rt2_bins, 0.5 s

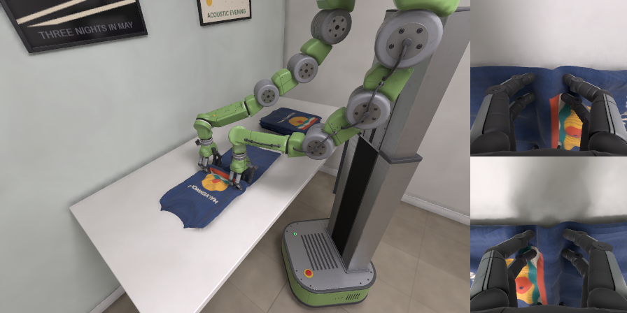R 612 -181 19, 0 0 -100, -70 -71 0, 44, tips 18 -30 147, 18 30 147, -18 30 147, -18 -30 147. L 464 -36 18, 0 0 -100, 70 71 0, 42, tips 18 30 147, 18 -29 147, -18 -30 146, -18 30 146. Base. Camera 486 722 694, 0 -82 -57, -100 6 -8

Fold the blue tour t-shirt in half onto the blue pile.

0 128 128 128 128 128 128 255 127 154 119 128 95 116 128 94 114 128 161 114 128 128 128 128 128 128 255 127 102 119 128 163 115 128 163 115 128 94 115 128 128 128
